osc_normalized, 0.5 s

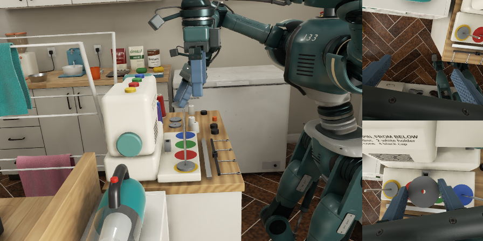R 511 -19 200, 49 7 -87, 14 -99 0, 55. L 502 306 328, 0 0 -100, -25 -97 0, 110. Base. Camera 618 960 480, -10 -94 -33, -99 13 -5

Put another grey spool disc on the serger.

[-0.012, 0.288, -0.022, -0.003, -0.005, -0.140, 0.10, 0.000, 0.000, 0.000, 0.000, 0.000, 0.000, -1.00, 0.000, 0.000, 0.000]
